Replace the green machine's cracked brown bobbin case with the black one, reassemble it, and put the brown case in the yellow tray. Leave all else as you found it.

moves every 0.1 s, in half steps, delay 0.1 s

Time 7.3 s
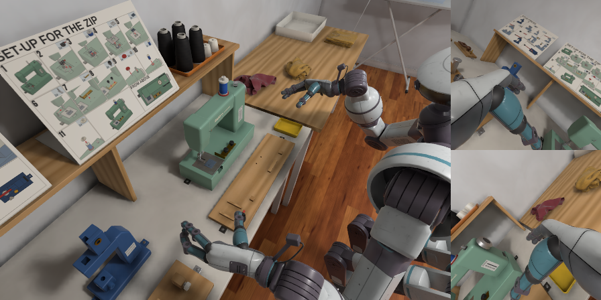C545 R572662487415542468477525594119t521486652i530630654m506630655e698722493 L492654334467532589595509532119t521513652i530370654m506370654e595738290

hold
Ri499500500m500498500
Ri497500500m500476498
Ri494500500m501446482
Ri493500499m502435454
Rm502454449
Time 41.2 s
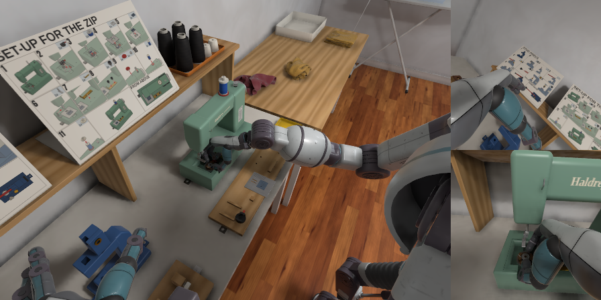C545 R485694419458586471428488568011t524536633i526580635m509554593e640682414 L448598293467532589595509531119t521513652i530370654m506370654e554678235

Rt500504500
Rt499504500i500495500
Rt499502500i500496500
Rt499502500i500496500
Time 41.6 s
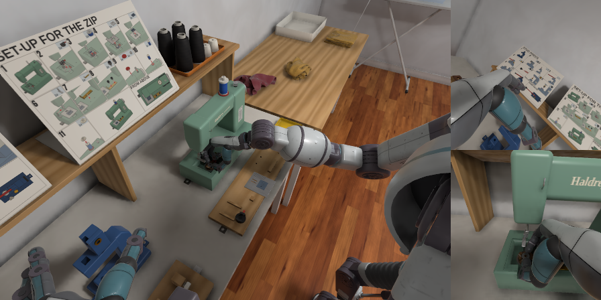C545 R485694419458586471428488568003t525540633i527574635m509554593e640682414 L448598293467532589595509531119t521513652i530370654m506370654e554678235

Rt500498500i500500501
Rt500501499i501498499m500500499
Rt500504498i501496497m500499496
Ri501495497
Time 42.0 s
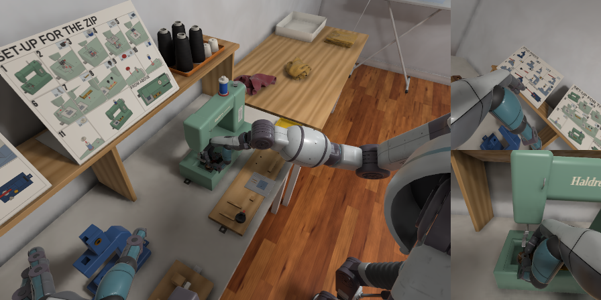C545 R485694419458586471428488568003t525540633i527573635m509554590e640682414 L448598293467532589595509531119t521513652i530370654m506370654e554678235

R500498500t500505498m500500496
R500492500m500500496
R502484500t500507497i501493497m500500496
R512478502t500505498i500495498m500500496
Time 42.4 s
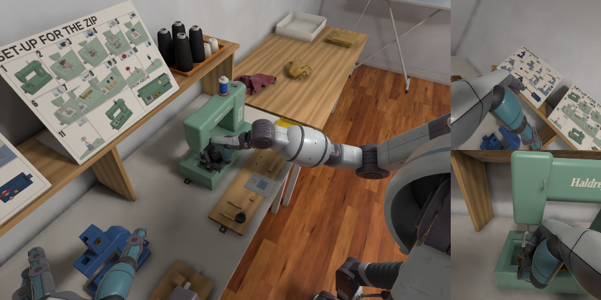C545 R485693419458586471428488568003t524540633i527573635m509554586e640682414 L448598293467532589595509531119t521513652i530370654m506370654e554678235

R524476501t500504499i500496499m500500496
R532480499t501505498i501495498m500500496e526496513
R532484499t500503499i500497499
R522492499m500502498
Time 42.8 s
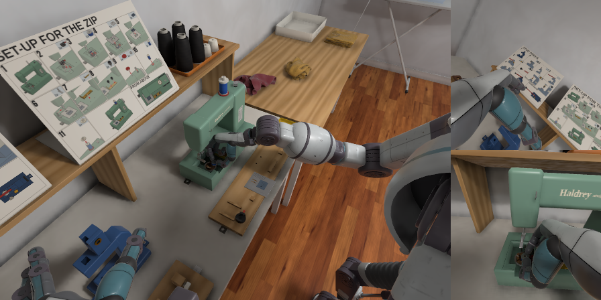C545 R491688419458586471428488568003t524540633i527573635m509554581e644681416 L448598293467532589595509531119t521513652i530370654m506370654e555678236

Rm500501500
hold
hold
hold
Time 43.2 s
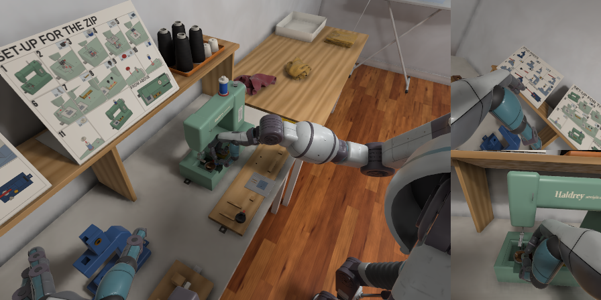C545 R492688419458586471428488568003t524540633i527573636m509555581e645681416 L448598293467532589595509531119t521513652i530370654m506370654e555678235

hold
R518496491
R537494483
R561494470
R575492456500498500500
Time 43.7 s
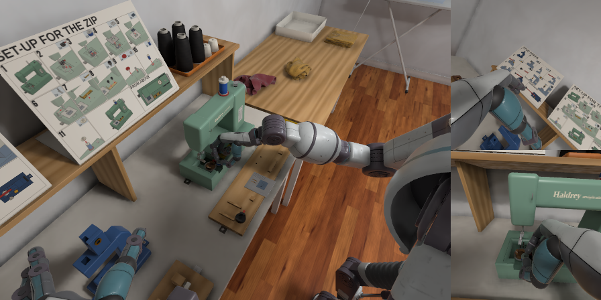C545 R499687416458586471428488568003t524540633i527573636m509555581e651683415 L448598293467532589595509531119t521513652i530370654m506370654e555678235

R572500434500494500500t501504498e563514480
R555506418500492500500t501505498i501496498m500501499e551512476
R537514407500490498500i501495498
R527516401500488498500t501506497m500501498
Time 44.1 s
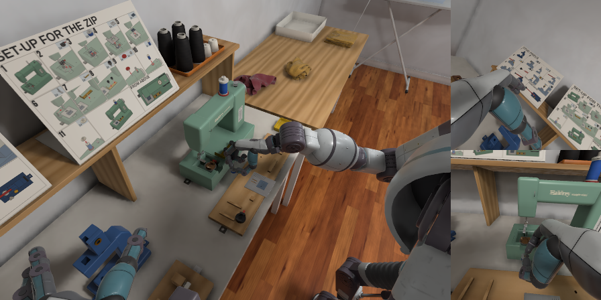C545 R510688403459586470426488566003t524540633i527573636m509555581e662686409 L448598293467532589595509531119t521513652i530370654m506370654e555678235

R523520399498486498500t501505498
R523520399498486500500t500503499i500497499
R521518403500488500500m500499501e517512463
R521520409500490500500e517510465
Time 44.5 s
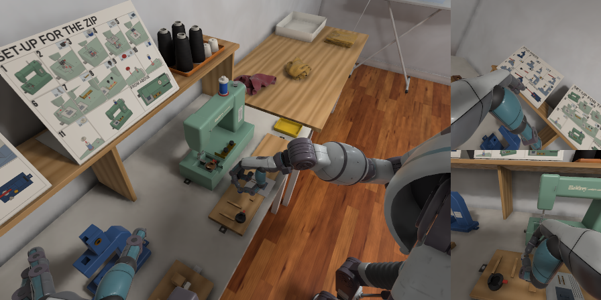C545 R516692380463586466420488558003t524540633i527573636m509556579e666689401 L448598293467532589595509531119t521513652i530370654m506370654e555678235

R514526438500492500500m500499502e515508476
R507534470
R502526494t501504498i501497498
R500510500t501503498
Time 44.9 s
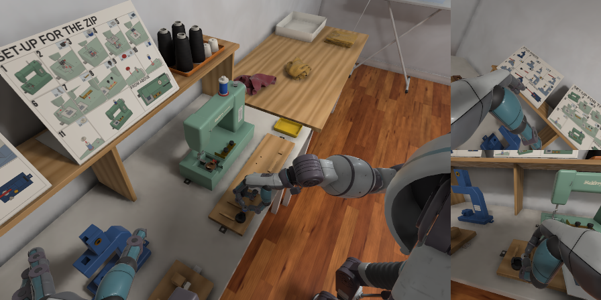C545 R518698372464586465418488555003t524540633i527573636m509555581e669690397 L448598293467532589595509531119t521513652i530370654m506370654e554678235

R500500500498500500500
hold
hold
hold
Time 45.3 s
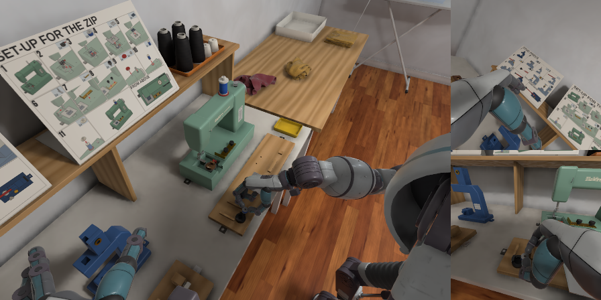C545 R518698371464586464418488555003t525540633i527573636m509555581e669690397 L448598293467532589595509531119t521513652i530370654m506370654e555678235

R490502492500498500500
R482506485500496500500
R481512483500496500500
R488516488
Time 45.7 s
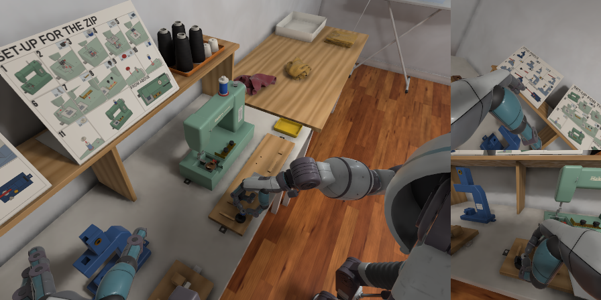C545 R515700369465586463416489554003t525540633i527573636m509555581e666690396 L448598293467532589595509532119t521513652i530370654m506370654e555678235

R494510494498498500500
hold
hold
hold
